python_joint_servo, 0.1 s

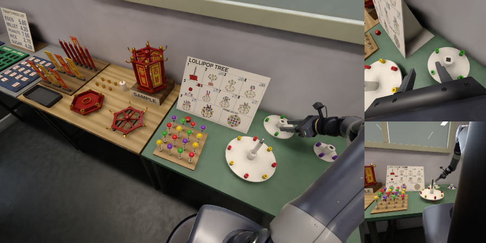R joints 22 60 67 53 62 -115, 640 -65 114, 31 63 -71, 90 -45 -1, 54. Torso joints 539. Base. Camera 9 184 757, 55 26 -80, 42 -91 0
arm.servo_j([0.383, 1.053, 1.168, 0.917, 1.083, -2.008])
arm.gripper.move(0.054)
torso.move(0.539)
base.move(0.000, 0.000, 0.000)

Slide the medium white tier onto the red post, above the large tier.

arm.servo_j([0.349, 1.139, 1.034, 0.952, 0.985, -1.869])
